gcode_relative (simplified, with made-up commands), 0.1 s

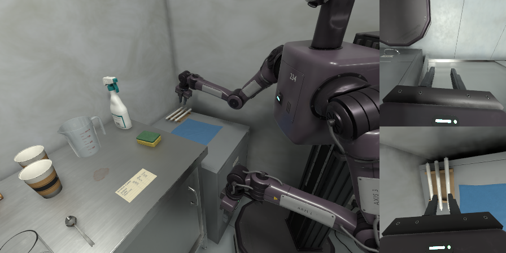R 563 -606 842, 21 -27 -94, -80 50 -32, 26. L 331 138 679, 17 7 -98, 53 83 15, 40. Base. Camera 397 580 1401, 9 -84 -54, -99 -5 -9

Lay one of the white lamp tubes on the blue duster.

T1 G91 G1 X-0.1 Y0.2 Z-9.0
T2 G91 G1 X0.0 Y0.1 Z-9.3
